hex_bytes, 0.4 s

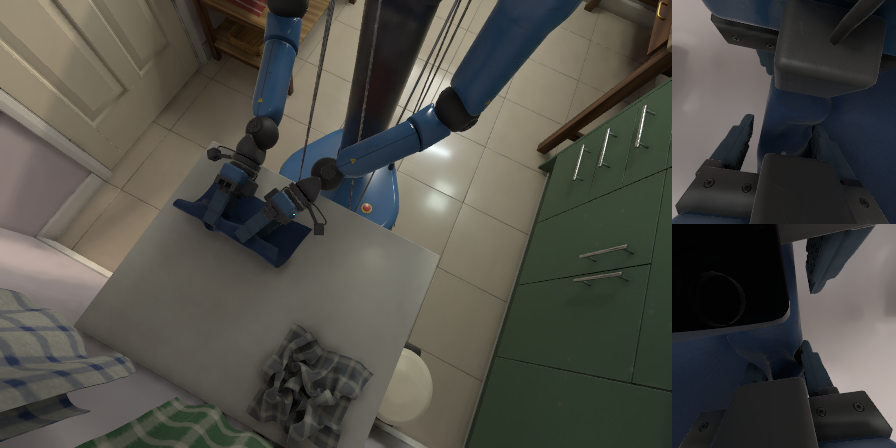R -216 678 215, -44 24 -87, -11 -97 -22, 42. L -139 679 179, -77 22 -60, 11 97 22, 76. Base. Camera 1521, 8 95 30, 100 -8 0

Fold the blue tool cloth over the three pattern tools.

8008008008008008009AC8007FA860800800800320800800800
